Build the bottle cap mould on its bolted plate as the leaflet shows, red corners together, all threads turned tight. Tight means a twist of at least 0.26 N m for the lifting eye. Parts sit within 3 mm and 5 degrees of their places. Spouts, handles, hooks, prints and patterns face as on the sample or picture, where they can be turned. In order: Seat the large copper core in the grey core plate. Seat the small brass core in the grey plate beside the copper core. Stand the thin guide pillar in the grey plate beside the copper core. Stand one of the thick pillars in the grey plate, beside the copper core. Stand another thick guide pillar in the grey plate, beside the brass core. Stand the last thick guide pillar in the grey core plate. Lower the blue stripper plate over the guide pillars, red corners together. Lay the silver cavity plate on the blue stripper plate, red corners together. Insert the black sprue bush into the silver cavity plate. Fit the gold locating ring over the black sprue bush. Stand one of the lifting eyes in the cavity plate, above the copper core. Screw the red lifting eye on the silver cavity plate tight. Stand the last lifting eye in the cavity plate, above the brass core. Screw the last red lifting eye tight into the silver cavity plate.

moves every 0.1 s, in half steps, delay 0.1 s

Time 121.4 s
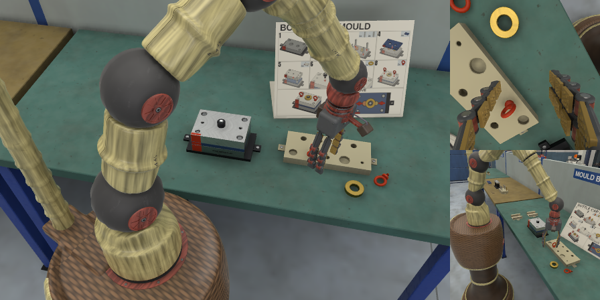C548 R568710432499600500427500431072e506563394

R593526454499522498500
R580536460499518496500
R550544473499512496500
R522542489
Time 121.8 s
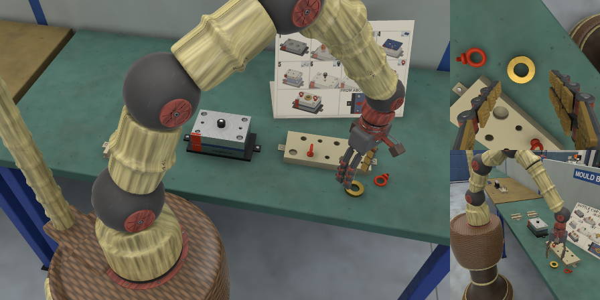C548 R586717423499600500418500442072e519571391

R502526499
R497508500499500498500
hold
hold
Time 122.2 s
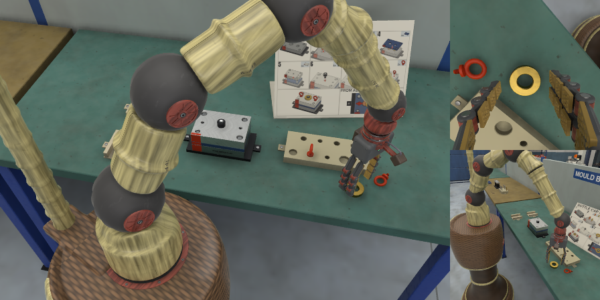C548 R587722422500600500418500443072e523575392

hold
hold
R497496502
R495496504
hold
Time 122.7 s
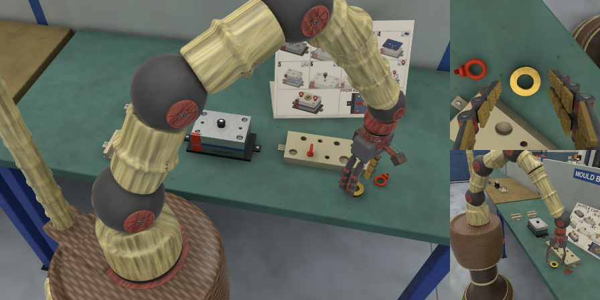C548 R587722422500600500418500443072e523575392

hold
hold
R497510500
R497524500
R494530499
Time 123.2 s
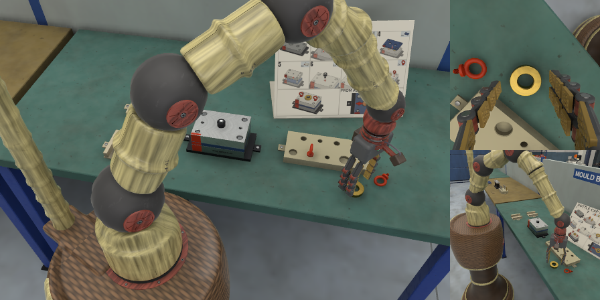C548 R587723423500600500418500443072e523575392

R497524500
R497512500
R497502500
hold
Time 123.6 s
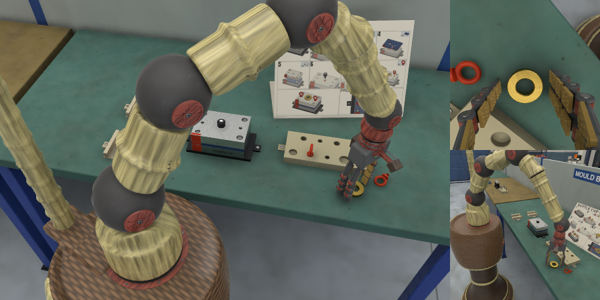C548 R587728423500600500418500443072e525579393

hold
R497496500500500500460
R497496500500500500460
R497496500500500500460
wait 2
